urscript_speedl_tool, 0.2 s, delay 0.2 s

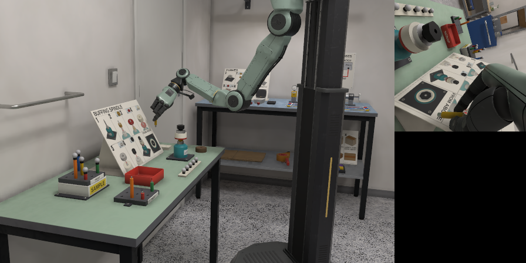R -202 342 1955, -57 82 8, -16 -2 -99, 0, tips 20 42 149, 22 68 151, 8 54 78, -13 50 69. Base. Camera 523, 0 21 98, 100 -2 0

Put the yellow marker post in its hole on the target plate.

speedl(in_tool([0.046, 0.224, -0.012, -0.07, 0.02, -0.10]), a=5)
rq_move(255)
set_thumb([0.000, 0.000, 0.000])
set_index([0.000, 0.000, 0.000])
set_middle([0.000, 0.000, 0.000])
set_ring([0.000, 0.000, 0.000])
set_base([0.000, 0.000, 0.00])
